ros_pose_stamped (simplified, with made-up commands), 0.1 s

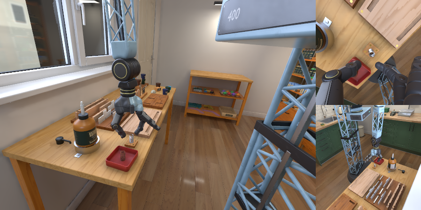R 380 -342 88, -4 -1 -100, -94 -34 5, 38, tips 0 -32 176, 30 122 159, 0 30 178, -30 122 159. Camera 319 220 454, -9 -92 -38, -100 7 7
pose: {position: {x: 0.3797, y: -0.3421, z: 0.0880}, orientation: {x: 0.819, y: -0.573, z: -0.016, w: 0.017}}
gripper: {position: 0.0382}
thumb: {thumb_x: 0.0000, thumb_y: -0.0320, thumb_z: 0.1759}
index: {index_x: 0.0303, index_y: 0.1224, index_z: 0.1591}
middle: {middle_x: 0.0000, middle_y: 0.0295, middle_z: 0.1777}
ring: {ring_x: -0.0303, ring_y: 0.1224, ring_z: 0.1591}

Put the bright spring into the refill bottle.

pose: {position: {x: 0.3747, y: -0.3665, z: 0.0848}, orientation: {x: 0.819, y: -0.574, z: -0.015, w: 0.017}}
gripper: {position: 0.0388}
thumb: {thumb_x: 0.0000, thumb_y: -0.0322, thumb_z: 0.1758}
index: {index_x: 0.0303, index_y: 0.1250, index_z: 0.1566}
middle: {middle_x: 0.0000, middle_y: 0.0296, middle_z: 0.1778}
ring: {ring_x: -0.0303, ring_y: 0.1249, ring_z: 0.1566}
